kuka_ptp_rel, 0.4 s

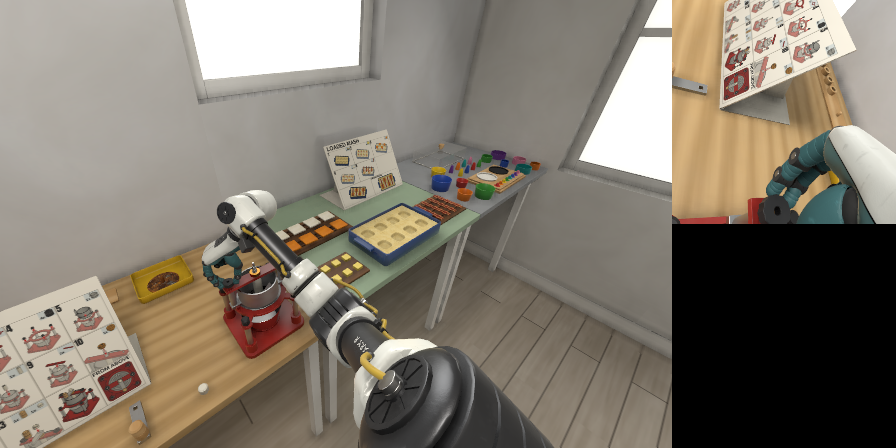R joints 36 34 82 57 -92 -39, 547 -387 218, -1 0 -100, 75 66 -1, 19, tips 14 25 124, 24 60 126, 6 59 125, -9 41 57, -22 41 52. Torso joints 445. Base. Camera 40 -81 746, 43 -71 -56, -86 -52 0

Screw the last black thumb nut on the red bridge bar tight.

PTP_REL {A1 -6.71, A2 -9.27, A3 11.54, A4 -35.86, A5 2.65, A6 43.35}
GRIP(4.5)
SET_thumb({thumb_x 1.3, thumb_y 3.0, thumb_z -0.1})
SET_index({index_x -0.5, index_y -1.3, index_z -0.7})
SET_middle({middle_x 0.4, middle_y -1.4, middle_z -1.1})
SET_ring({ring_x -1.1, ring_y 2.1, ring_z -1.0})
